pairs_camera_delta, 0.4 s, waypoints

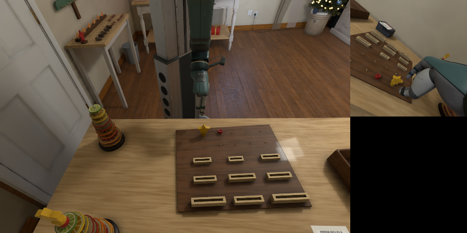R 102 -28 656, 8 82 56, -18 57 -80, 17, tips 15 24 125, 15 69 126, 7 44 74. Base. Camera 564, -7 -70 -71

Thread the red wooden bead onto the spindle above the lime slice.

position x=+49 y=+18 z=+8 rotation rx=-2.4 ry=-33.8 rz=-6.0 grip=-1 index index_x=+0 index_y=+0 index_z=+0 middle middle_x=+0 middle_y=+0 middle_z=+0 | base forward=+0 left=+0 turn_left=+0.0
